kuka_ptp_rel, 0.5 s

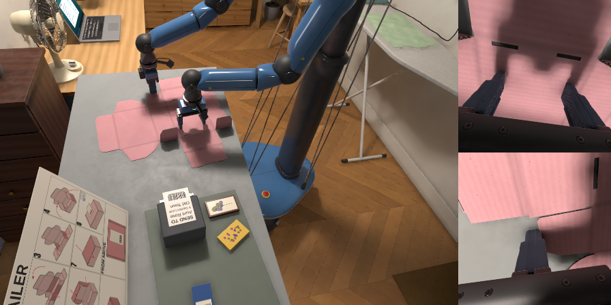R joints -5 34 38 -1 -73 2, 602 -169 13, 0 -1 -100, -7 100 -1, 0. L joints -16 11 75 7 -84 -71, 482 74 16, 1 -13 -99, 100 6 0, 85. Torso joints 831. Base. Camera 648 910 833, -24 -60 -76, -95 30 7

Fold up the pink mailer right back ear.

R: PTP_REL {A1 -1.70, A2 -3.61, A3 13.40, A4 -0.02, A5 -9.83, A6 1.65}
L: PTP_REL {A1 0.10, A2 0.04, A3 -0.09, A4 0.05, A5 0.03, A6 -0.11}
L: GRIP(85.7)
